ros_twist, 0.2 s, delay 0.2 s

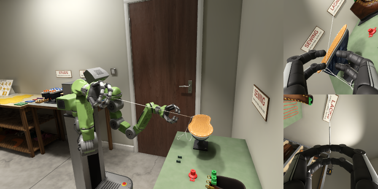R 487 -479 1275, 90 -43 0, 18 36 92, 0, tips 18 -7 130, 18 5 131, -18 6 129, -18 -6 129. L 661 51 1014, 92 -39 0, -21 -49 -85, 22, tips 18 19 131, 18 -19 131, -18 -19 130, -18 19 130. Base. Camera 890 -1037 1444, -40 89 -24, 92 40 -5

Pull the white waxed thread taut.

right_twist: {linear: {x: -0.112, y: -0.234, z: 0.116}, angular: {x: 0.00, y: 0.00, z: 0.00}}
right_gripper: {position: 0.000}
right_thumb: {thumb_x: 0.000, thumb_y: 0.000, thumb_z: 0.000}
right_index: {index_x: 0.000, index_y: 0.000, index_z: 0.000}
right_middle: {middle_x: 0.000, middle_y: 0.000, middle_z: 0.000}
right_ring: {ring_x: 0.000, ring_y: 0.000, ring_z: 0.000}
left_twist: {linear: {x: 0.096, y: -0.082, z: 0.015}, angular: {x: 0.24, y: -0.09, z: -0.06}}
left_gripper: {position: 0.022}
left_thumb: {thumb_x: 0.000, thumb_y: 0.000, thumb_z: 0.000}
left_index: {index_x: 0.000, index_y: 0.000, index_z: 0.000}
left_middle: {middle_x: 0.000, middle_y: 0.000, middle_z: 0.000}
left_ring: {ring_x: 0.000, ring_y: 0.000, ring_z: 0.000}
cmd_vel: {linear: {x: 0.000, y: 0.000}, angular: {z: 0.00}}
